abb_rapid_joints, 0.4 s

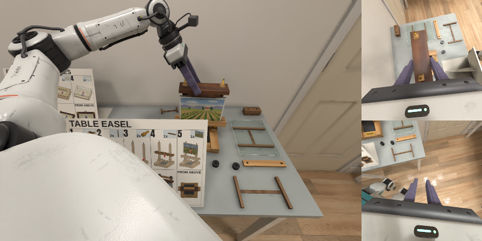R joints 97 69 -58 135 -74 101 -134, 347 -236 324, 32 14 -94, 39 -92 0, 28. L joints 106 75 -93 92 -70 76 -31, 516 370 270, 33 -37 -87, -75 -66 0, 55. Torso joints 362. Base. Head 46 43. Camera 128 59 556, 51 52 -68, 72 -70 0
T_ROB_R: MoveAbsJ [97.4,69.1,-57.8,135.1,-74.0,100.8,-134.0], vmax, fine, tool0;
T_ROB_R: g_MoveTo 27.5;
T_ROB_L: MoveAbsJ [105.6,75.2,-93.2,92.4,-70.1,75.9,-31.1], vmax, fine, tool0;
T_ROB_L: g_MoveTo 55.3;
Set_torso [361.7];
Set_base [0.0,0.0,0.0];
Set_head [45.7,43.0];

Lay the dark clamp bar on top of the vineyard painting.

T_ROB_R: MoveAbsJ [97.4,69.2,-57.8,135.1,-74.0,100.8,-134.0], vmax, fine, tool0;
T_ROB_L: MoveAbsJ [107.1,75.9,-98.4,93.4,-69.7,72.2,-32.2], vmax, fine, tool0;
T_ROB_L: g_MoveTo 45.4;
Set_head [45.6,43.1];
